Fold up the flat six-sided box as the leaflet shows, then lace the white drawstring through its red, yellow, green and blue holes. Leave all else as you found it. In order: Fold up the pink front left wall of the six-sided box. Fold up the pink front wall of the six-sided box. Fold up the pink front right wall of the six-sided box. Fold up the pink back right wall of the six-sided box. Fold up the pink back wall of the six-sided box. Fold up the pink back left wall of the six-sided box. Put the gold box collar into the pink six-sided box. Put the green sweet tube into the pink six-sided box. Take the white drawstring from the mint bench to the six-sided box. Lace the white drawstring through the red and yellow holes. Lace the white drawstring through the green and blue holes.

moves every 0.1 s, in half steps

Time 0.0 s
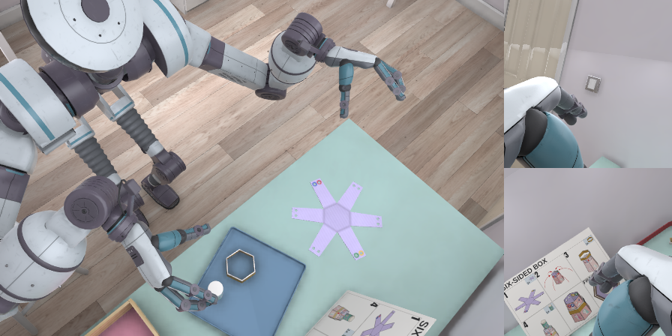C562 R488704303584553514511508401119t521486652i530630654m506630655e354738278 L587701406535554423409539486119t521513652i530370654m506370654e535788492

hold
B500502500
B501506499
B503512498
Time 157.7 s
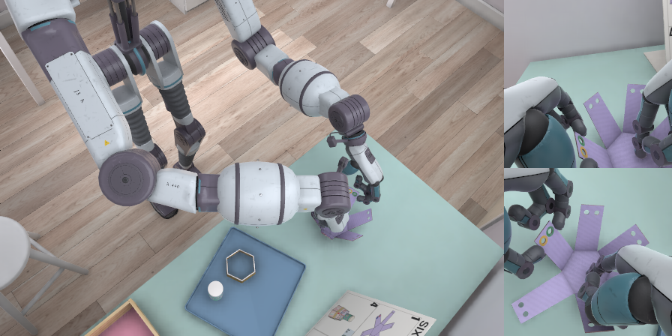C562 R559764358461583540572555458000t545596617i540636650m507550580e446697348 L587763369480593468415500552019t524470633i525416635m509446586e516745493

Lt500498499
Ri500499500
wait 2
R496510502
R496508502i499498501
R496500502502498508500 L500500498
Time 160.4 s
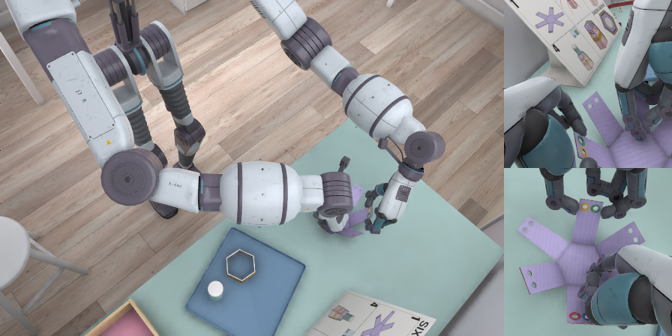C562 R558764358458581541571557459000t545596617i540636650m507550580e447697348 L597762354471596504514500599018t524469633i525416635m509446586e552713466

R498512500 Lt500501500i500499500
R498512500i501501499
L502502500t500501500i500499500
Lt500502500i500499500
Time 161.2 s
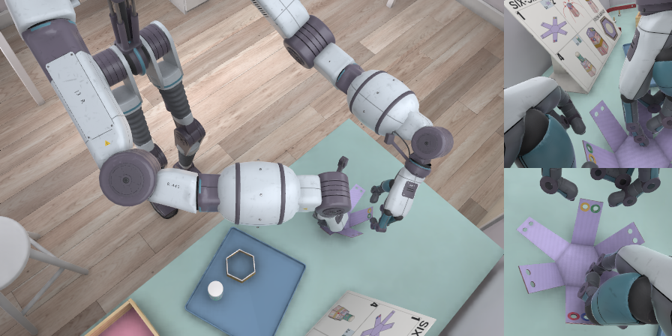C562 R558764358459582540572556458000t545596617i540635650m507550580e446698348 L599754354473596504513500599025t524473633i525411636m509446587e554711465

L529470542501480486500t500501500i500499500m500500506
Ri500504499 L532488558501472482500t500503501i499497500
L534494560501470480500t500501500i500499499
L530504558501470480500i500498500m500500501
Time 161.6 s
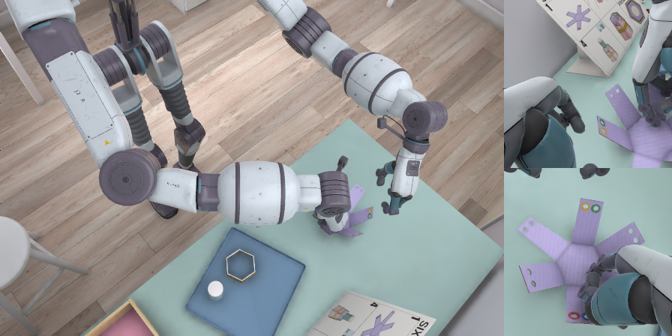C562 R558764358460582540572556458000t545596617i540635650m507550580e446698348 L607752366486599500492499600029t524476634i525408635m509446592e554717481

R498510500 L521514553499470480500i500499500
Ri500504498 L511530543501470480500
L502542534501470480500
Ri500505498 L494550528501470480500
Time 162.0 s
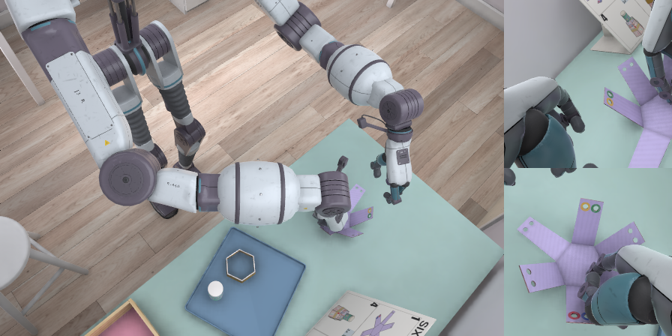C562 R558764358460582540572556458000t545596617i540635650m507550580e446698348 L609758375500600498470502595029t524476633i524407635m509446593e549725496

L487556525501470480500
L485558519501472480500
L487554515501476482500
L493548510501486488500
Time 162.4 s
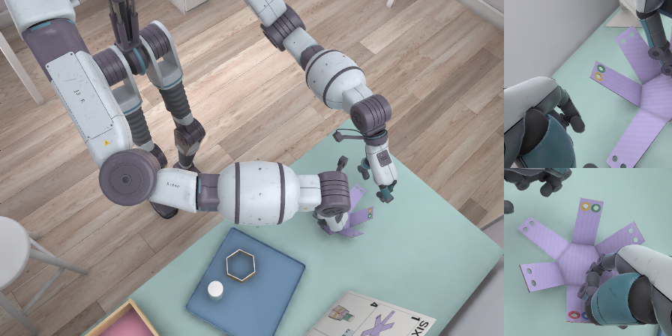C562 R558764358460582540572556459000t545596617i540636650m507550580e446698348 L607768379512599500454506588029t524476633i524407635m509446593e539734503

L496542504502494494500
L500526500
L500512500
hold
hold
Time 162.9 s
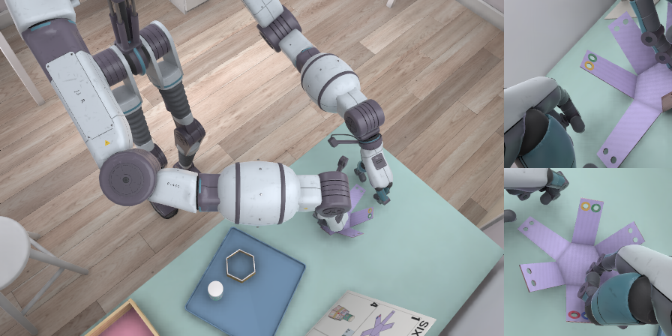C562 R558764358459582540572556459000t545596617i540636650m507550580e446698348 L606774380515599501452507587029t524476633i524407635m509446593e536735504

hold
Ri500505499
hold
L502500498
Ri500503498
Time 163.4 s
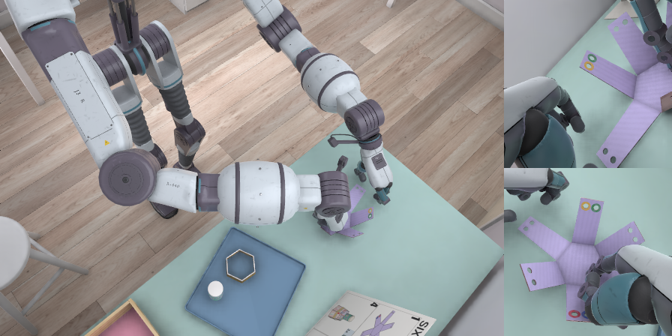C562 R558764358460582540572556459000t545596617i540636651m507550580e446698348 L607773380515599501452507587029t524476633i524407635m509446593e536735504

hold
R498512500502500506500i500503498
Ri500505498 L500500498
hold
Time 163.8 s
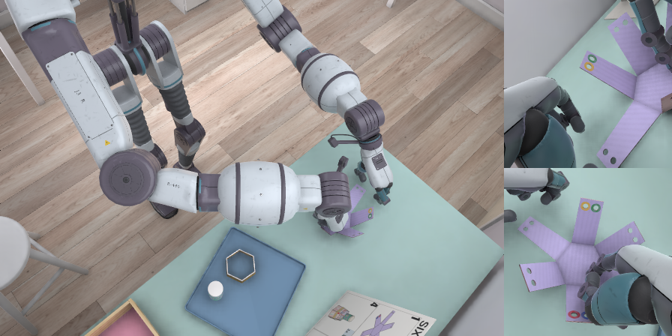C562 R559764358460582540572556459000t545596617i540636650m507550580e446698348 L606773380515599501452507587029t524476633i524407635m509446593e536735503

hold
hold
L502502500
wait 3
Ri499504498 L508514496500502500500
L513524491498504500500
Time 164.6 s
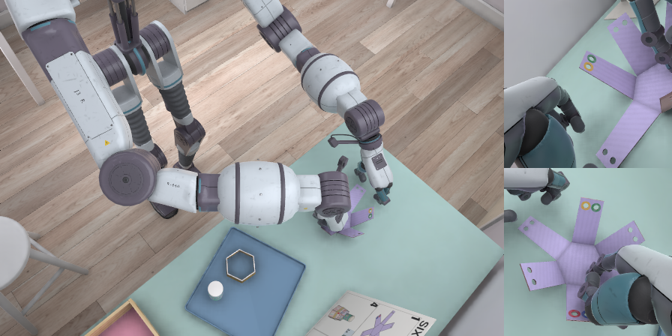C562 R558764358460582540572556459000t545596617i540637649m507550580e446698348 L607773380515599501452507587029t524476633i524407635m509446593e536735503

Ri499503498 L512524493
L506516496500502500500
L502508498
Ri499502500
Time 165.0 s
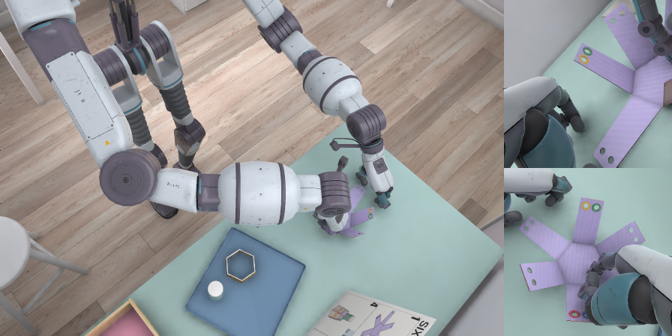C562 R559764358460582540572556459000t545596617i540637649m507550580e446698348 L608778379515599500454507588029t524476633i524407635m509446593e537735502

hold
R496512500
hold
L500508500
L500512500
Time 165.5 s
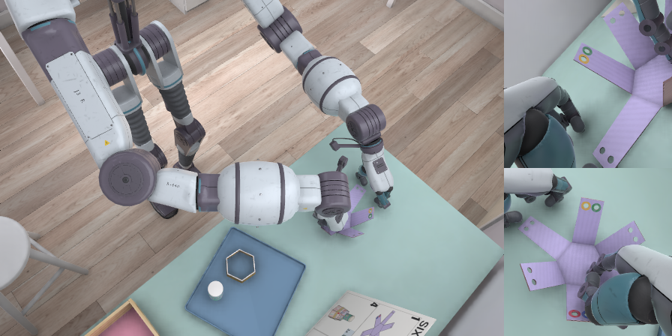C562 R558764358460582540572556459000t545596617i540637649m507550580e446698348 L608778379515599500454507588029t524476633i524407635m509446593e536735502

L502500500
L502500498t501501501
hold
Ri500501500
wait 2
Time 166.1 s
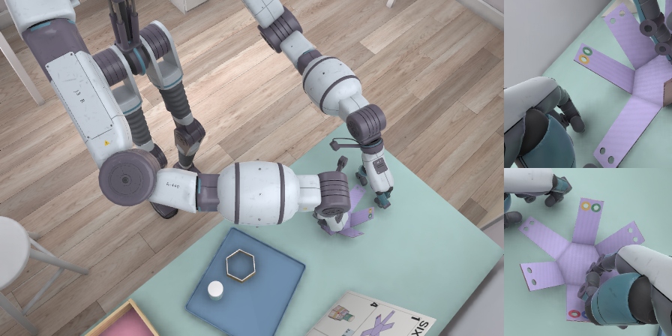C562 R558764358460582540572555459000t545596617i540636650m507550580e446698348 L608778379515599500454507588029t524476633i524407635m509446593e537735502

hold
L498502496
L496502492
L493502490
L493502490
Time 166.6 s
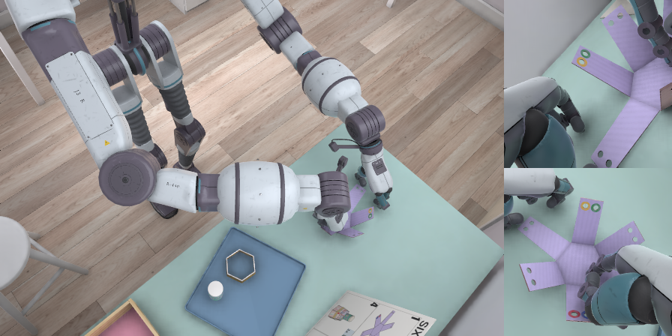C562 R558764358460582540572555459000t545596617i540636650m507550580e446698348 L607778378515599500454507588029t524476633i524407635m509446593e536735502

Ri499502499 L493502490
L493504490
L493504488
L502502500
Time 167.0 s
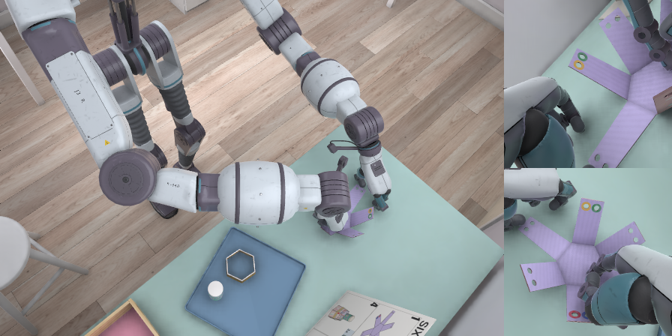C562 R559764358460582540572556458000t545596617i539636650m507550580e446698348 L606778376515599500454507588029t522477633i524407635m509446593e536735501

Lt503500500
Lt503500500
Ri500502499
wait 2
L500504496
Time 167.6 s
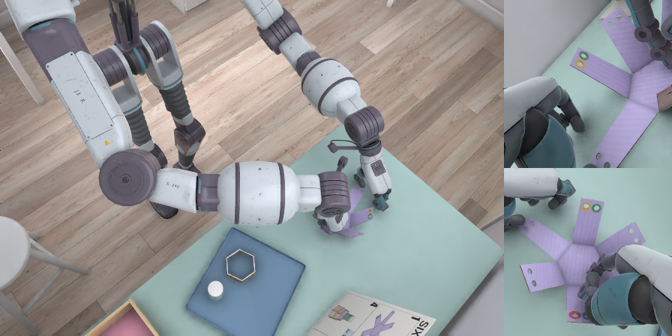C562 R558764358460582540572556458000t545596617i540636649m507550580e446698348 L607778377515599500454507588029t524476633i524407635m509446593e536735501

L496504492
Ri501502499 L496502492
L496502492t503500499
L498500494
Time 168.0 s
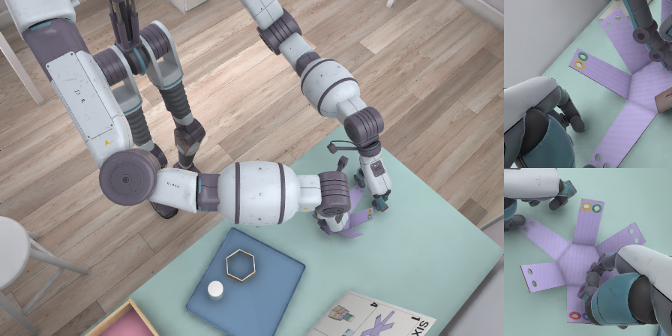C562 R558764358460582540572556458000t545596617i539636649m507550580e446698348 L606778376515599500454507589030t523477633i524407635m509446593e536735501

L498496494
Ri502502499 L498490494
L496486492t504499500
Ri502502500 L496482492t504499500
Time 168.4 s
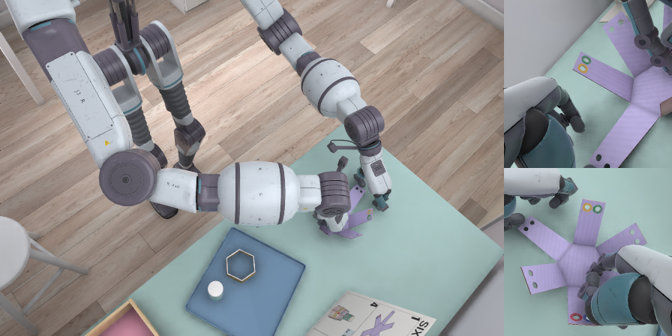C562 R558764358460582540572556458000t545596617i540635649m507550580e446698348 L606776376515599500454507589030t523477633i524407635m509446593e536735500

Ri502503499 L493476490496500500500
Ri502504499 L491468488488500501500t504499499
L487462487478500503500
L483458483470500506500t505498499
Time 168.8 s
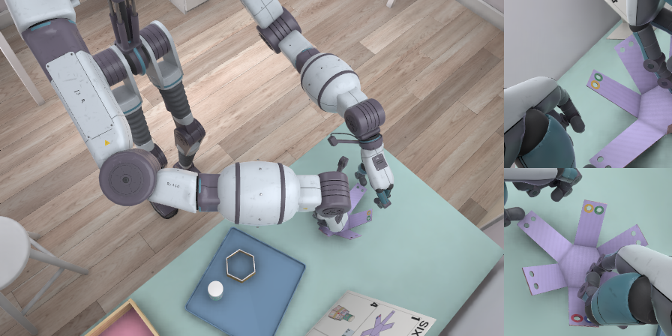C562 R558764358460582540571556458000t545596617i539634650m507550580e446697348 L604767374513598489455516588030t523477633i524407635m509446593e536736502

L479458479464500508500
Ri502505498 L474460473462498508500t505499499
L474464471462496508500
Ri502505498 L470470466467496510500
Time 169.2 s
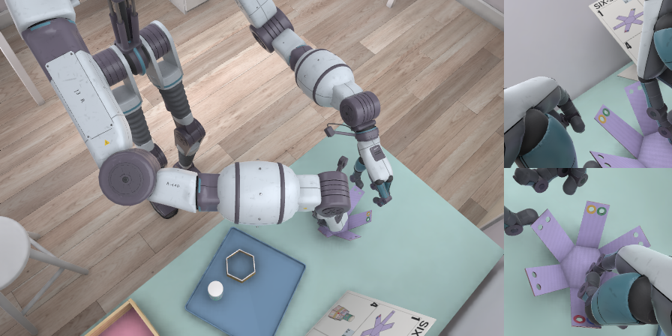C562 R558764358460582540572556458000t545596617i540635650m507550580e446698348 L598758367507593464452535581028t528475632i524407635m509446593e530739506

L472474464473498512500t499501501
Ri502506498 L472480462477500511500t497501501
L470490460479500513500
Ri501506498 L470500462481498515500
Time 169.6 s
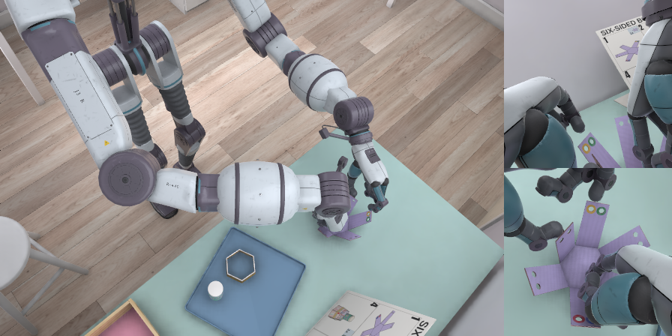C562 R558764358460582540572556458000t545596617i540635650m507550580e446698348 L591754359499586449448543574029t525476633i524407635m509446593e525742503

L472506464483498515500t499500500
L476514467485500513500
Ri501507497 L478520471487500511500
L481526477
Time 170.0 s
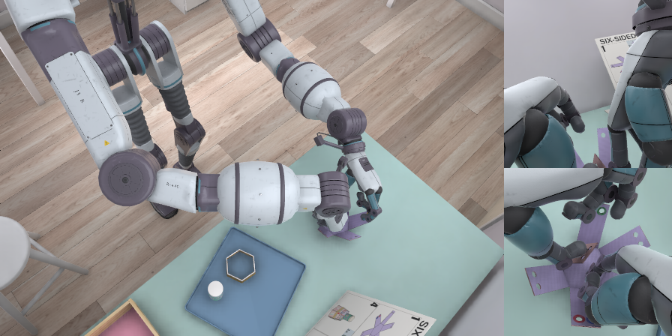C562 R558764358460582540572556458000t545596617i540635650m507550580e446698348 L586756352492580441444546569029t524476633i524407635m509446593e520744500

L485530479496500502500
L489530483
L493526488
L494522492t500501501
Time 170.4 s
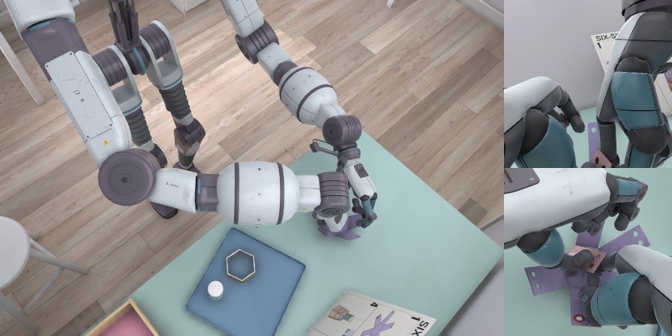C562 R558764358460582541571556458000t545596617i541636650m507550580e446698348 L584760349492579440444546569027t524474631i524407635m509446593e519745498

Ri501507497
Lt501503503
R502514504 Lt501504504
Lt501505504
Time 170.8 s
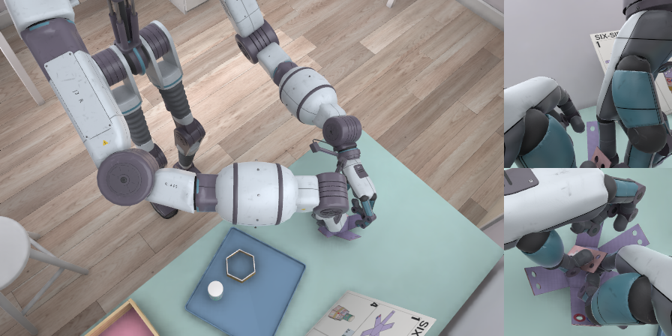C562 R558764358461582542572556458000t545596617i541636650m507550580e445698348 L583760349491580440444546569026t523473631i524407635m509446593e519745498

R502512502 Lt501506504
R502512502
Ri500507497 Lt501507504
Lt501507504
Lt501508504
hold
Lt501509504
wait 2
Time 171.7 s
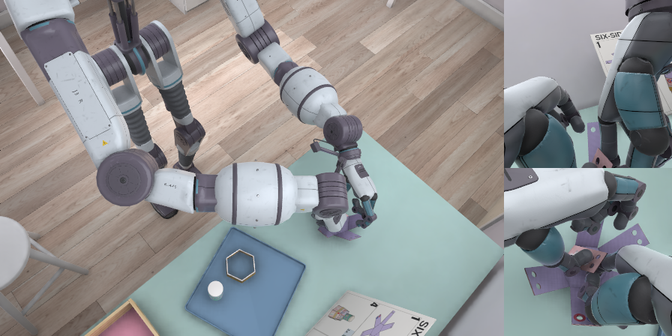C562 R558764358461582542572556458000t545596617i540636650m507550580e445698348 L584760349491580440444546569028t524475633i524407635m509446593e519744498

Lt502509503
L498514496500498500500
L506498506506494504500
Ri500507496 L519478519513490509500t502508503
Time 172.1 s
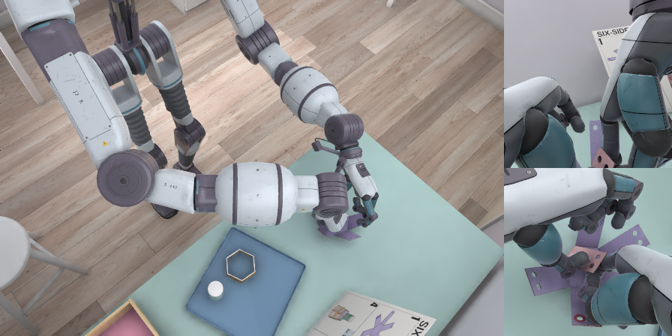C562 R558764358461582541572555458000t545596617i540636650m507550580e445698347 L584759351490582443442541570034t525481636i524407635m509446593e519745498

L532460534519488513500t502505502
L539456546523486515500t499499501i499498502
Ri500505498 L531476550525486517500t498495500
L521498549527486518500t498495500i499498503
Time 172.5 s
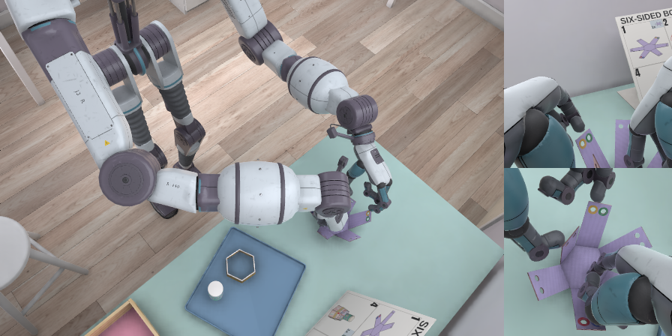C562 R558764358460582541572556459000t545596617i539635649m507550580e446698348 L591753361485588455431523569035t523481637i524405637m509446593e521743496

L517508549527486518500t498497502i500499503
Ri501505498 L515510549525488517500t500499502i500499503
R496514502i501506498 L512512541523490515500t500501503i499499503
L510510531519492511500t501501501
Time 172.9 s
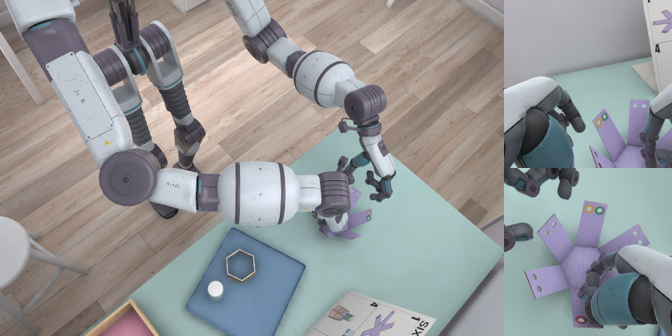C562 R558764358459582540572556459000t545596617i540637648m507550580e446698348 L593755371478592468424504564034t522480640i523404641m509446593e525742496

L507506518510496507500
Ri501503499
hold
Ri501503500
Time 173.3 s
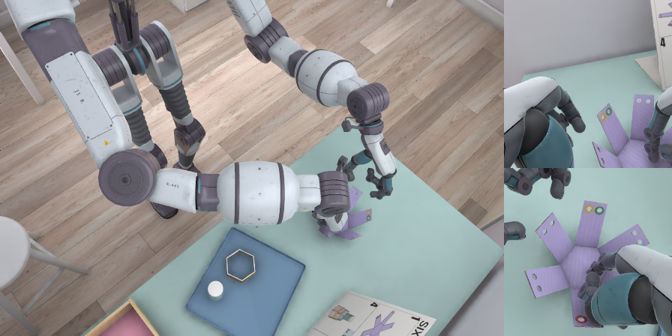C562 R558764358460582540572556458000t545596617i540637649m507550580e446698348 L594755373476593471423500564035t523480640i523404642m509446593e526741496

Ri500503500
hold
Ri501505498
Ri501506498 L502504500
R498514500
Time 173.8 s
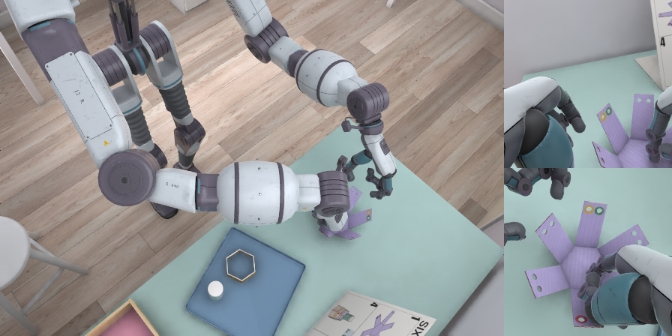C562 R558764358460582540572555458000t545596617i540637650m507550580e446698348 L594755373476593471423500564035t523480640i523404642m509446593e526741496

hold
Ri501504498
Ri501505497 L502504498
Ri501504497 L498510494
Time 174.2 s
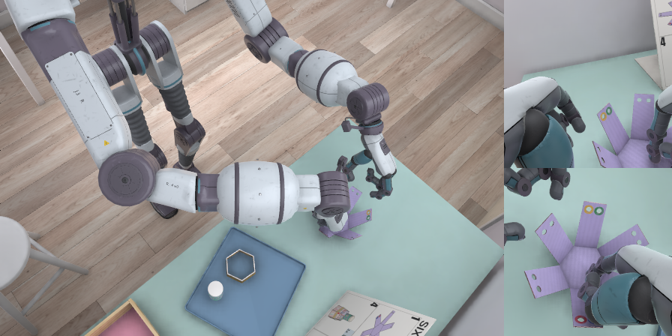C562 R558764358460582540572555458000t545596617i540636650m507550580e446698348 L594755373476593471423500564035t523480640i523404642m509446593e526741496

Ri501507496 L487522487502496500500
Ri501506496 L483532483
Ri501505497 L485536483
L491528488
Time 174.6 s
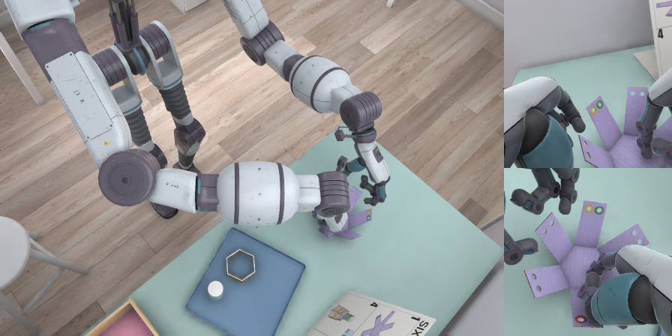C562 R558764358460582540572556458000t545596617i541637648m507550580e446698348 L590761369476593471422500562035t523480640i523404642m509446593e523742495

L498516494
hold
R498512502
L500502500t501496493i501503494
Lt501493493i502507493
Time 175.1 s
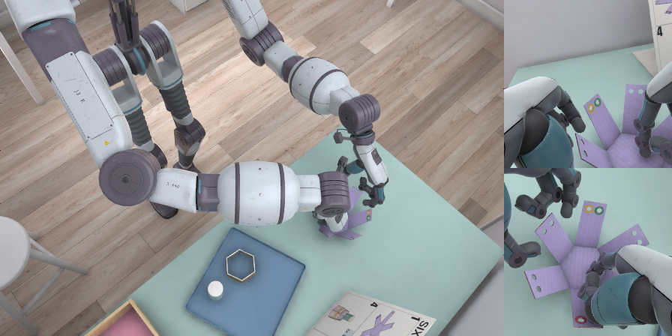C562 R558764358460582540572556458000t545596617i540637648m507550580e446698348 L590762369477593471422500562033t523479638i523405641m509446593e522743495

Lt501490495i502509495
Ri500504499 Lt500493499i501505499
Lt500500499i500500499m500500499
Lt500502499m500500497
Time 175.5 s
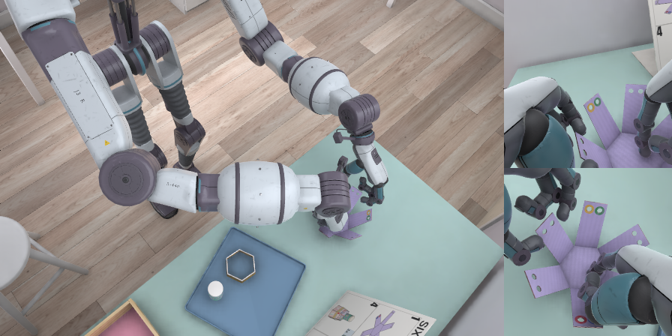C562 R558764358460582540572556458000t545596617i540637649m507550580e446698348 L590762369477593471422500562022t524471633i525412635m509446593e522743495

Ri500502500 Lt500499499i500502499m500501496
Lm500500496
Lm500500497
Lm500499497
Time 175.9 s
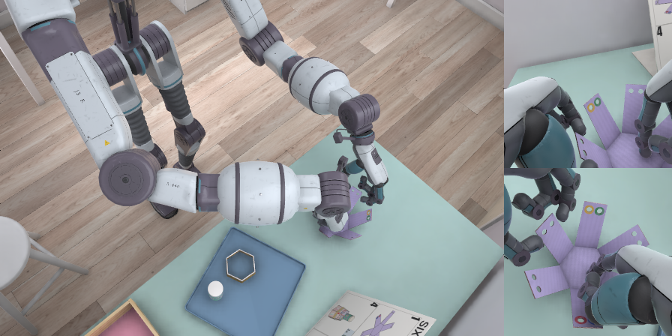C562 R558764358460582540572556458000t545596617i540636650m507550580e446698348 L590762369477593471422500562021t524471633i525414634m509446588e522743495

Ri501503499 Lt500498500i500501500
hold
Li500501500
Lt500498500i500501500
hold
Li500501500
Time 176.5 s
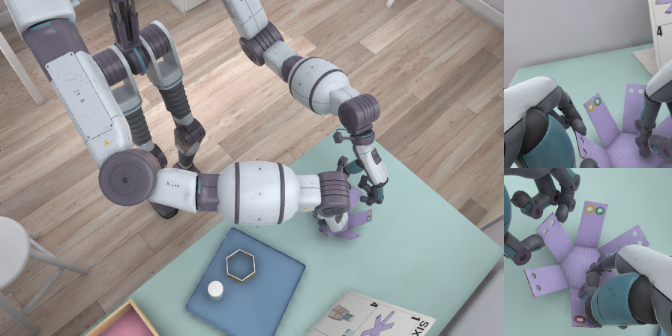C562 R558764358460582540572555458000t545596617i540636650m507550580e446698348 L590762369477593471422500562019t524469633i525415635m509445586e522743495

Ri500502499 Lt500498500
Li500502500
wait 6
L502502498
hold
hold
R492498504496496498500 L502502498
R487482509487494489500
R483462509481492481500i499500500
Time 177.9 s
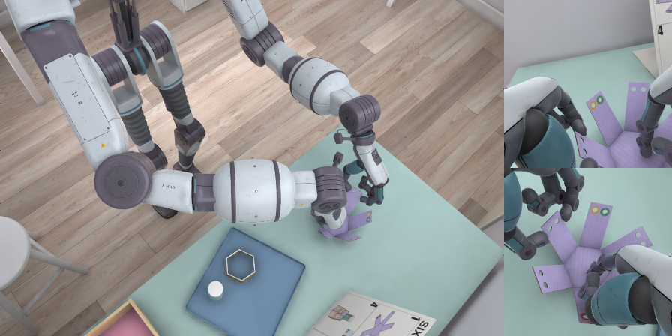C562 R557763359463586535575550457000t545596617i540638649m507550580e442699346 L590763369476593471422500562018t524469633i525416635m509445586e522743495

R483454509478492475500i500498501
R485462509476492473500
R486472507476492473500 L498504502500498500500
R488476503476490473500
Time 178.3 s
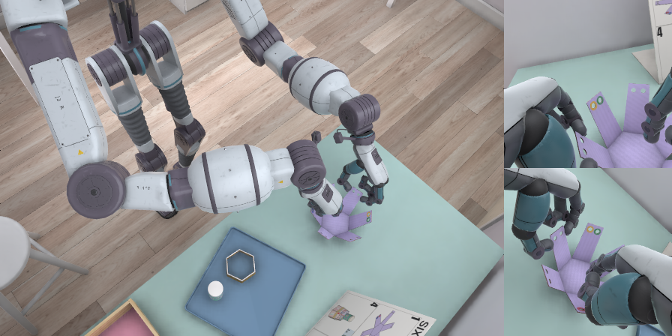C562 R555754360480596517586526455000t545596617i540636650m507550580e429699340 L590762369477593471422500562018t524469633i525416635m509445586e522743494

R486480497478490473500 Le490504497
R475482487481488477500e437496478 L492502504500492500500
R458484474485484483500 L481502511500482500500
R435490454493478490500 L473502516500474500500
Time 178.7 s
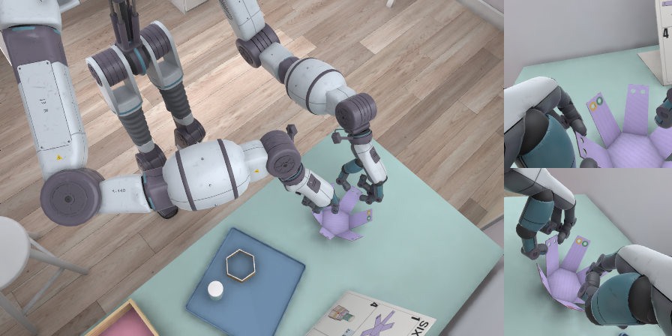C562 R551750356496600501592504461000t545596617i540636650m507550580e416698335 L589762370479593469418500557018t524469633i525416635m509445586e518745494

R418498439500474496500 L469504518502470500500e459520514
R412500429502472500500 L467502518502468500500e473514526
R412502429502472502500 L469502518502468498500e480510527
R414500429502472502500 L469502516502468500500e481506521
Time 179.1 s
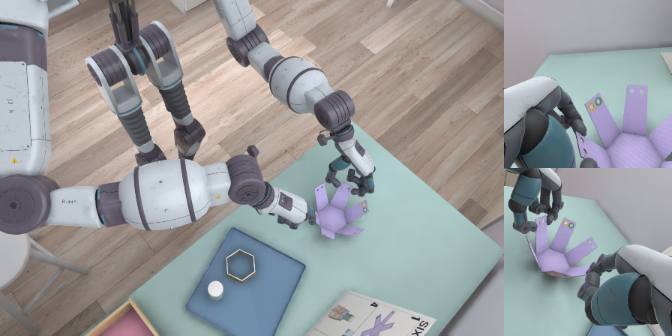C562 R533749342497600499598502480000t545596617i540636650m507550580e395691328 L583762374487593465407500536018t524469633i525416635m509445586e511748498

R412502429502472500500 L469502514500468500500e487504517
R411502427502472500500 L473502510500474500500e489504511
R412504429502474502500 L478504507502480500500e492504504
R426498438502476502500 L488502503t500499500i500501500
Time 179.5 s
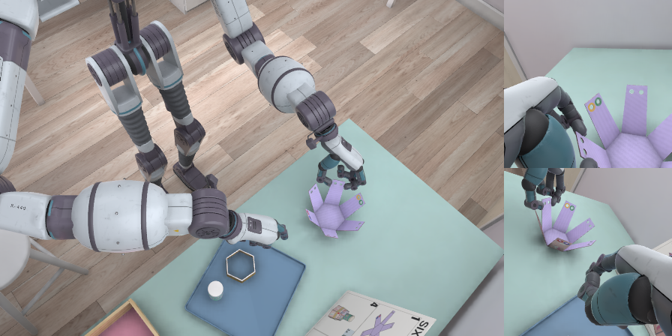C562 R514749327498600498600502501000t545596617i540636650m507550580e376682325 L577762376494592462402500517018t524469633i525416635m509445586e508749501

R443500451504482502500 Lt500501500i500499500
R468502474502490502500
R489502491 Lt500502500i500499500
Li500499500
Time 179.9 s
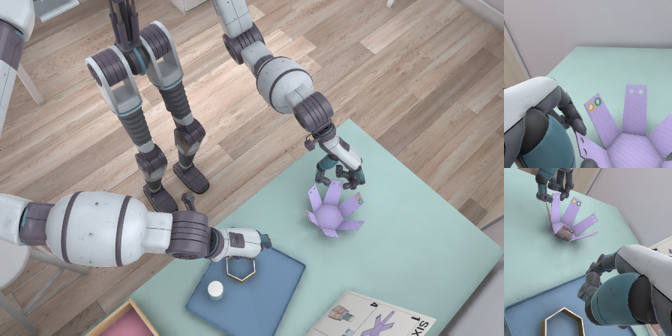C562 R506749321497600498599503510000t545596617i540636650m507550580e370679325 L577762376494593463401500516020t524471633i525414635m509445586e508749501

L500496502i500499500
L501474510t500504500i499495500m500500502
L503450518t500501500i500498500m500500504
L505442520t500504500i499496500m500500505
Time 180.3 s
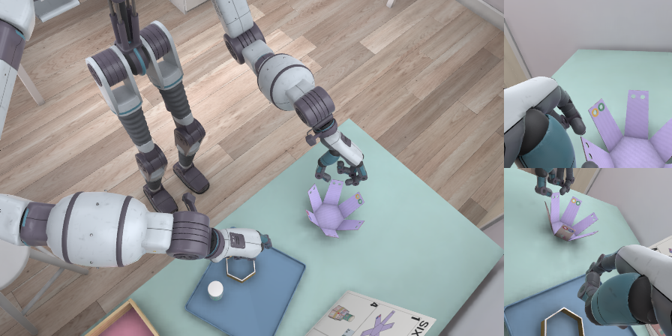C562 R506749321497600499599503510000t545596617i540636650m507550580e370679325 L577756378494593463401500516025t524474633i525411635m509446588e509749501

L503450518t500504501i499496501m500500504
L503470510m500500503
hold
L500500500t500500501
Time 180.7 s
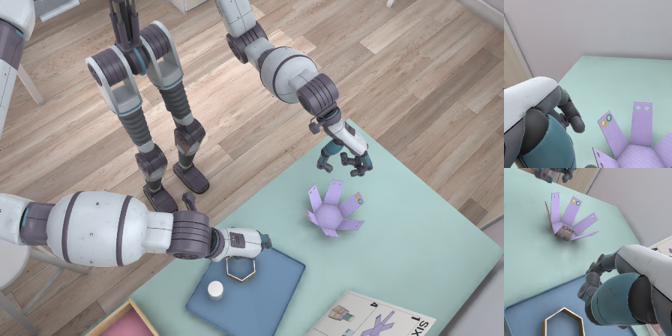C562 R506749321497600499599503510000t545596617i540636650m507550580e370679325 L578749380494593463401500516031t524477634i524407636m509446592e511748501

hold
hold
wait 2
L498500502
hold
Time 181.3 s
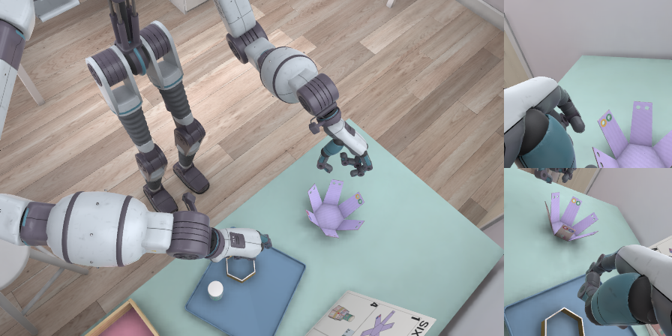C562 R506749321497600499599503510000t545596617i540636650m507550580e370679325 L578749380494593463401500516030t524477635i524407636m509446592e511748501

L500500500
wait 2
Rt500498503i499500500m500500501 L500500500
Rt498480520i497498501m500497514
Rt492449535i493496503m500513549
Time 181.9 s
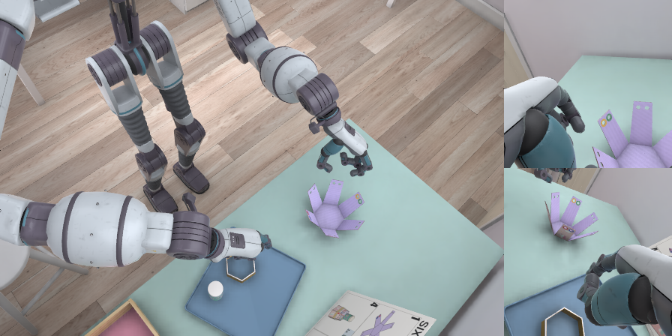C562 R506749321497600499599503510000t545592623i539636650m507549584e370679325 L578749381494593463401500516030t524477635i524407636m509446592e511748501

Rt486418534i491495504m499552569
Rt484420518i493495503m499578556
Rt484441501m499566524
Rt489466494m499534503
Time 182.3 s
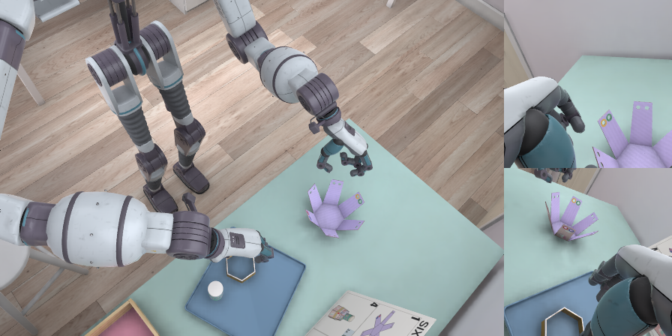C562 R506749321497600499599503510101t527503656i530630653m506618656e370679325 L578749381494593463401500516030t524477635i524407636m509446592e511748501

Rm499512499
hold
hold
Rm500501500
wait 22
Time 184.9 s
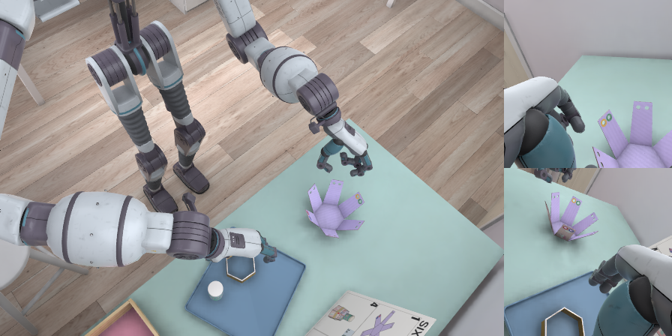C562 R506749321497600499599503510119t521486652i530630653m506630655e370679325 L578749381494593463401500516030t524477635i524407636m509446592e511748501

Re498516506
Re497540516
Re497554524
Re502556528
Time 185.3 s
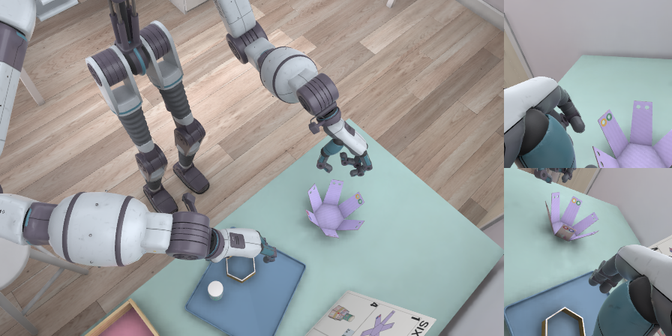C562 R506749321497600499599503510119t521486652i530630653m506630655e370686328 L578749381494593463401500516030t524477635i524407636m509446592e511748501

Re504556528
Re506558530
Re508558532
R502498500e510556535
